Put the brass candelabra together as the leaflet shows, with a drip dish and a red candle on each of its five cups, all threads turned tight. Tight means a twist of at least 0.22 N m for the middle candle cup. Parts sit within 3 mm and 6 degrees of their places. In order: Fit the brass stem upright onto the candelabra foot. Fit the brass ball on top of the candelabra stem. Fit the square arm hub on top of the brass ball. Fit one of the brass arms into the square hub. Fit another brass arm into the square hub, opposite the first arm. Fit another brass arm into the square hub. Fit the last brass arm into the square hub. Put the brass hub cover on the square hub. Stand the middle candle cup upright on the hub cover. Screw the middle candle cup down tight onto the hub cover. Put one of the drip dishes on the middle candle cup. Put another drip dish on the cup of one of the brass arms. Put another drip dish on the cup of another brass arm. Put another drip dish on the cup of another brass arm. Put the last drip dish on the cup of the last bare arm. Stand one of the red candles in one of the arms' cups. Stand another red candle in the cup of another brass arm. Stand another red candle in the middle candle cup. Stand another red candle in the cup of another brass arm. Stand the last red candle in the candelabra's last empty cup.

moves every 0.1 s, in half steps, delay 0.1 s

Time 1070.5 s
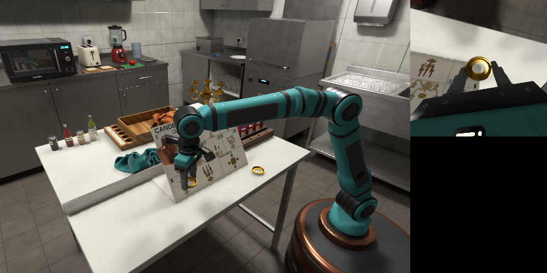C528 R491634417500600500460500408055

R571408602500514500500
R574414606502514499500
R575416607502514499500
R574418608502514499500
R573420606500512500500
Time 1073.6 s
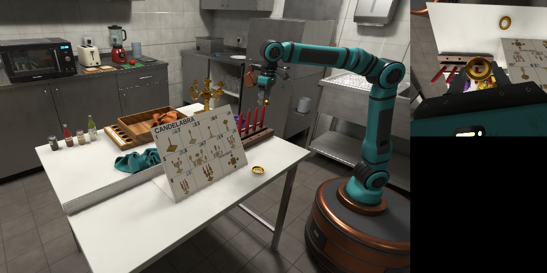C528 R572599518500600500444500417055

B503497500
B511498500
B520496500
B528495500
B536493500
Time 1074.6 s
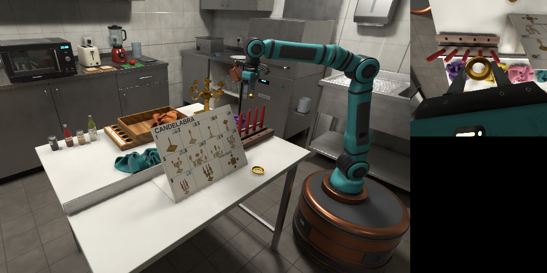C528 R555599541500600500444500417055

B567486499
B569485499
B569485500
B569485500
B568486499
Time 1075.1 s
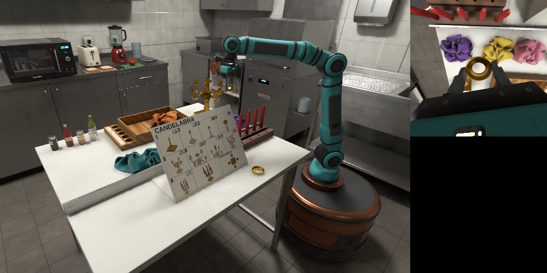C528 R530599570500600500444500417055

B566486499
B562487500
B557488500
B552489500
B547490500
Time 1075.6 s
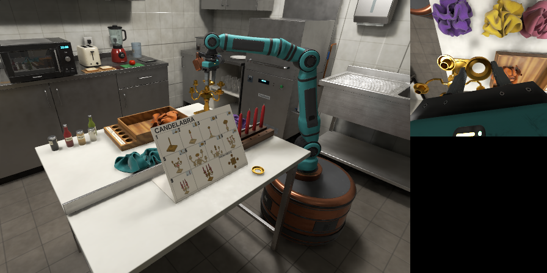C528 R507599596500600500444500417055

B540492500
B532493500
B524495500
B515497500
B507498499
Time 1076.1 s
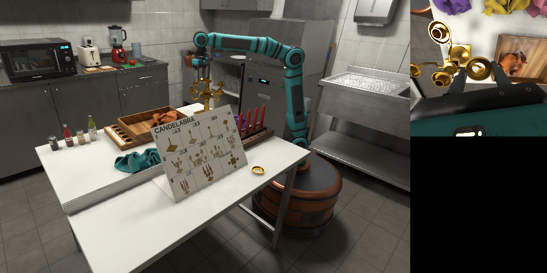C528 R494599612500600500444500417055

hold
hold
hold
hold
hold
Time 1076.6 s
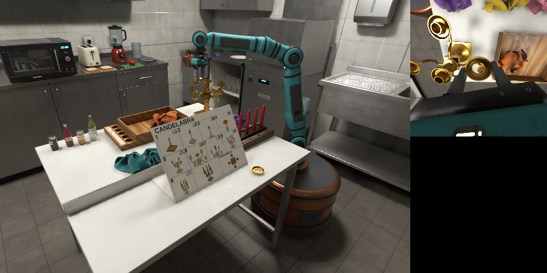C528 R493599614500600500444500417055

hold
R501496512
R499496527
R496494554
R492494578
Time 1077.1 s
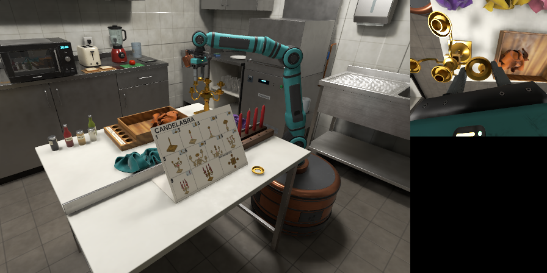C528 R492599616500600500444500417055

R488492607
R486492628500502500500
R483492642
R483498645
R483512641
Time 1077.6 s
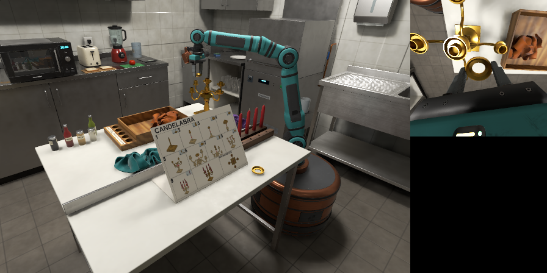C528 R489598640500600499443499418055

R485526632503502501500
R488548606
R493560573
R499556540
R501542519
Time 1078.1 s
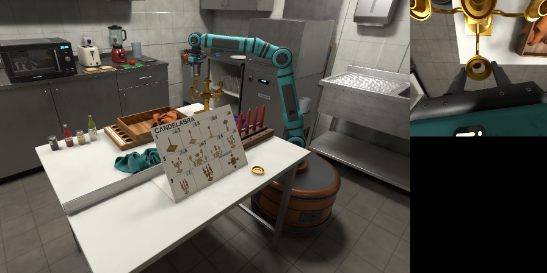C528 R486606663500600500442500418055

R503524505
hold
hold
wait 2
R503498500
R501502502498500501500
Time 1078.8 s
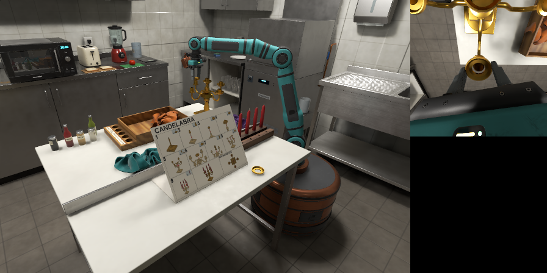C528 R486611665500600500442500418055

R501504502
R501508502
R503508500
R503510500
R503510500
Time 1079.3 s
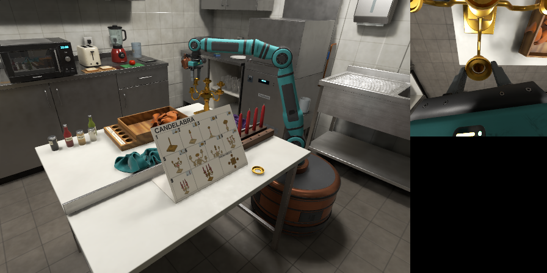C528 R485613665500600500442500418055

R503510500
R504510499
R504510499
R503510500
R502510499
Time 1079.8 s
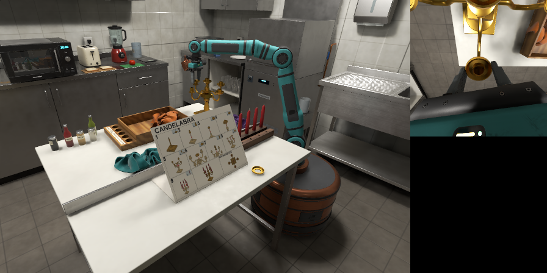C528 R486616665500600500442500418055

R503508500
R503508500
R503508500
R503510500
R503508500
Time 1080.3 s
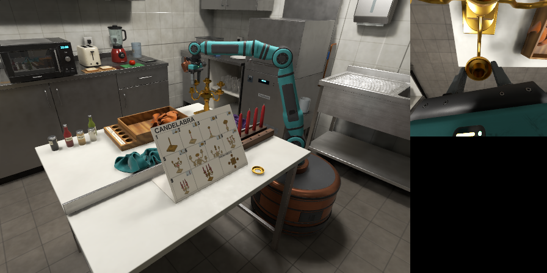C528 R485618665500600500442500418055

R503504500
R503496500
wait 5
R503498500500500500523
hold
hold
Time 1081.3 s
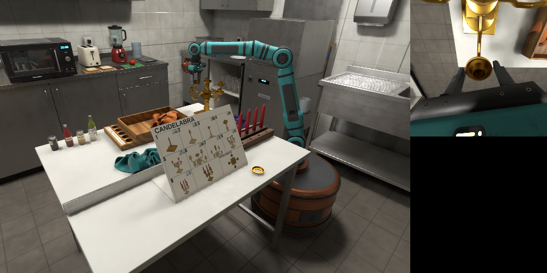C528 R485619665500600500442500418074

hold
hold
R503488500
R503476500
R507450495
R510422490500498500500
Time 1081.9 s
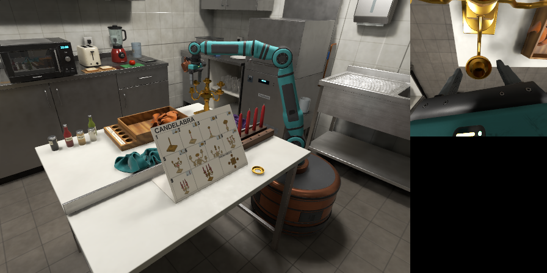C528 R485617665500600500442500418078

R521400471501496502500
R536394448500494500500
R553404419500492500500
R569422398500490500500
R579446380500488500500
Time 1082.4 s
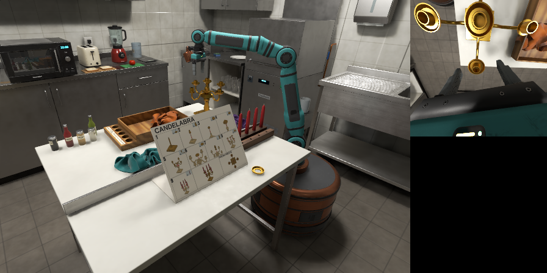C528 R492598655500600500446500416078

R586464371500488500500
R588480368498488501500
R589492367498486501500
R590502366497486499500
R589508366499484498500
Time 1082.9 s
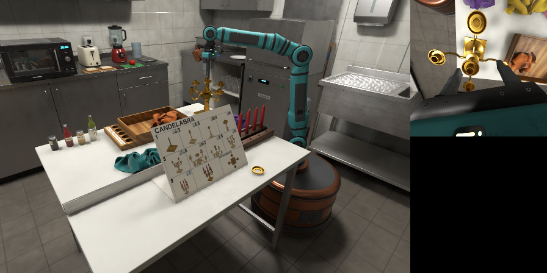C528 R509592627499600500454500411078

R586512364499484498500
R582514362500484500500
R580514361498484501500
R577514359498482501500
R574512356497482499500
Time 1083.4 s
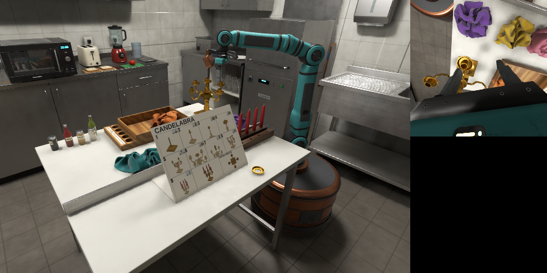C528 R526595598499600501464501407078

R570512355497482499500
R567512355497482499500
R565514352498482499500
R562514350498482501500
R557514350498482500500
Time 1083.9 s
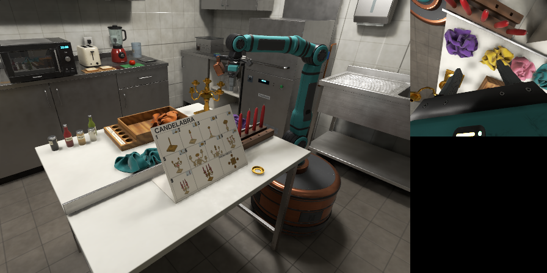C528 R540598568500600501477500403078

R555514349498482500500
R550514346498482498500
R547514344498482498500
R543514345498482498500
R541518344498482500500
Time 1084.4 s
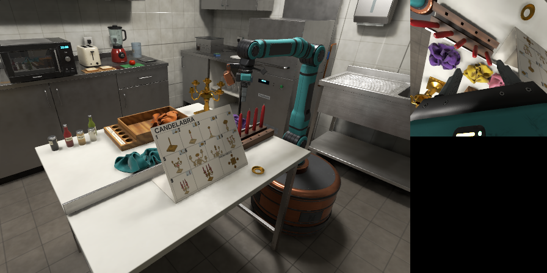C528 R551601536500600500490500400078

R539524344498482500500
R539534345498484500500
R537546349498484498500
R535562356498486498500
R532580364498486498500
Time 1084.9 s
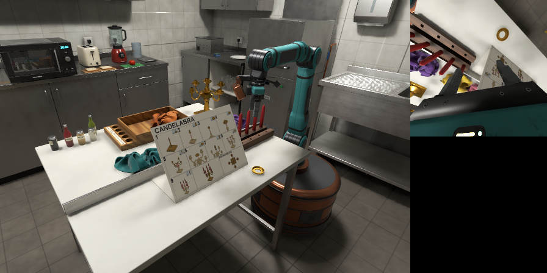C528 R559608504500600500503500400078

R529598379498486500500
R526614393498488500500
R521630413498488500500
R517642433500490500500
R511642455500492500500
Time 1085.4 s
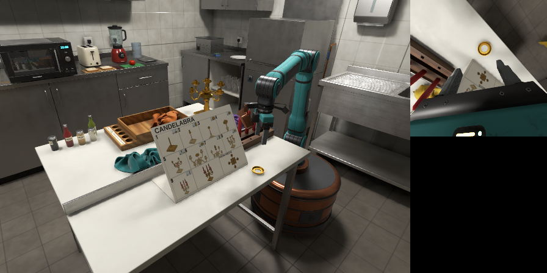C528 R564631481500600500512500401078

R508634471498494500500
R506606485498494500500
R503576494
R502542498
R502518500
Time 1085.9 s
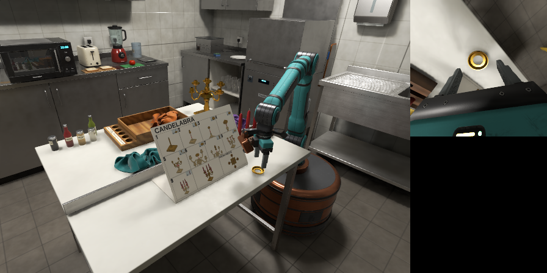C528 R565655476500600500517500401078

R502504500
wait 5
R502498502
hold
hold
hold
R500510502
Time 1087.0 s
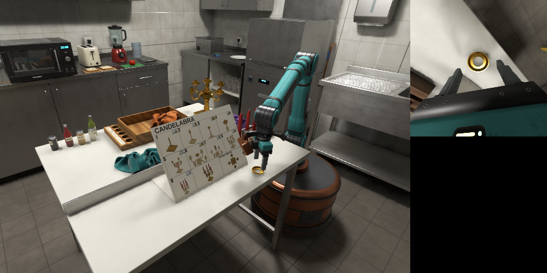C528 R565656476500600500517500401078

R499522504
R499536504
R500542502
R500542500
R502536500
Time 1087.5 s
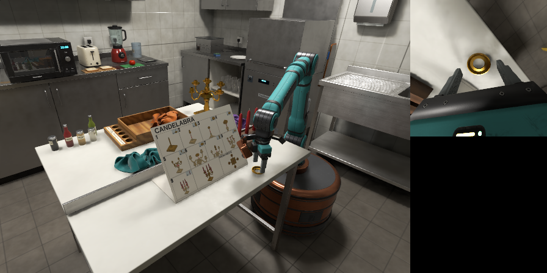C528 R565662476500600500517500401078

R502522500
hold
R502500500500500502500
R502498500500500502460
R502498500500500502460
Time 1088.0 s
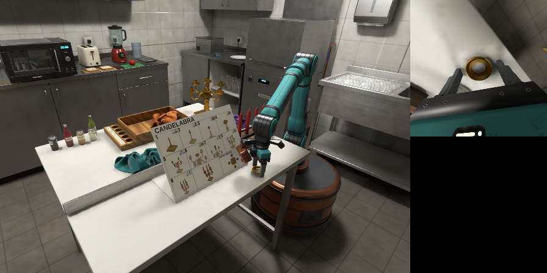C528 R565667476500600500517500401078

R502498500500500500460
R502498500500500500490
R502496500500500500490
R502486500500500500490
R502472500
R502456500
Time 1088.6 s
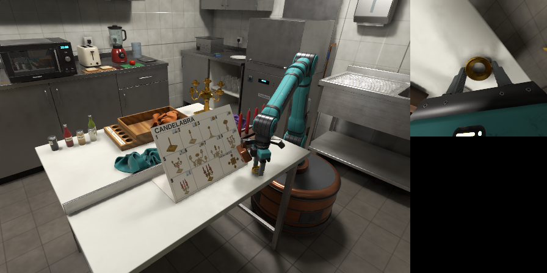C528 R565666476500600500517500401057

R502446502
R502448502
R502456500
R502470500
hold
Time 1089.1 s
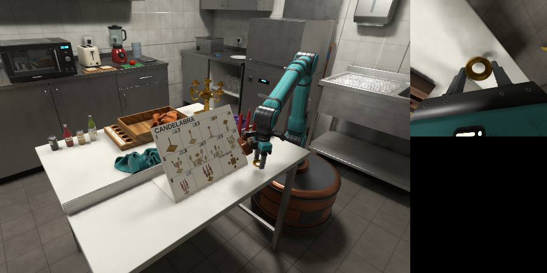C528 R565656476500600500517500401057

hold
hold
hold
R502484500
R502468500
R502436502
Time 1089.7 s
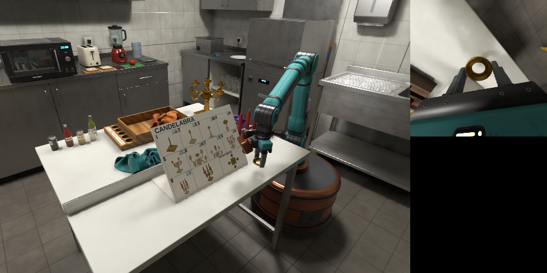C528 R565654476500600500517500401057

R501406506
R498376514
R496358522
R492350535
R488350549
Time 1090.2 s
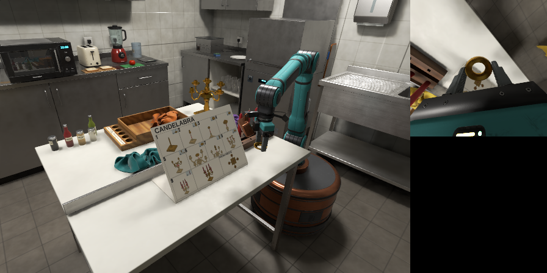C528 R564632479500600500517500401057

R480358568
R474370583
R468388602
R463408620
R459434635
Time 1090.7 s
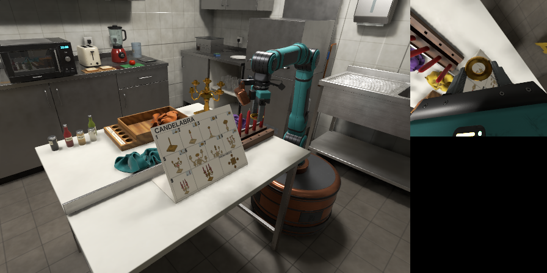C528 R559605495500600499517499401057

R457456645
R452476648
R450488650
R446496649
R442498648
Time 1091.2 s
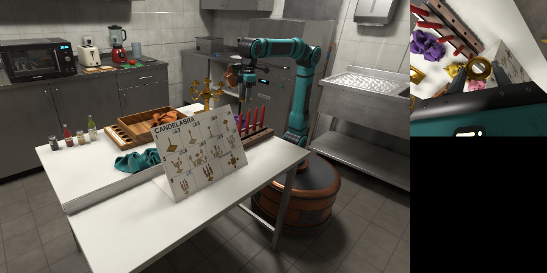C528 R548597525500600499517499401057

R436498647
R432498647
R427498644
R423498641
R416498636
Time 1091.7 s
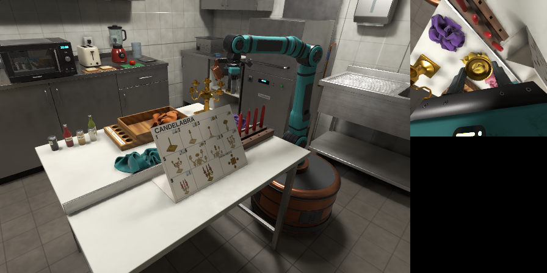C528 R534597556500600499517499401057

R412498633
R407498632
R403498630
R399500627
R396500622
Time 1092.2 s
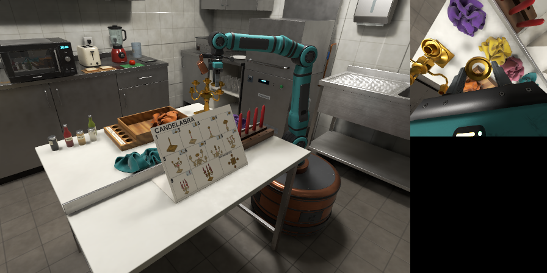C528 R515597583500600499517499401057

R394506622
R394510620
R396520620
R399532615
R414548599
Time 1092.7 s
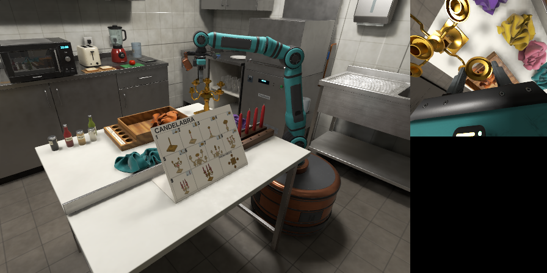C528 R492599609500600499517499401057

R434560576
R462558546
R482548521
R495528507
hold
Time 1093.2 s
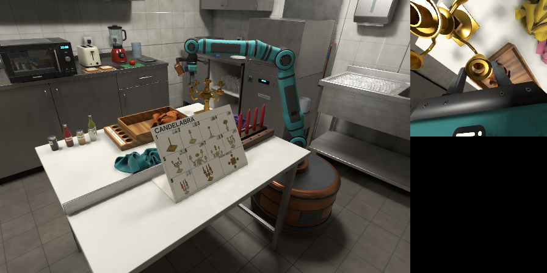C528 R481610621500600500517500401057

hold
hold
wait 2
R504500501
R504504501
R504506501500500502500
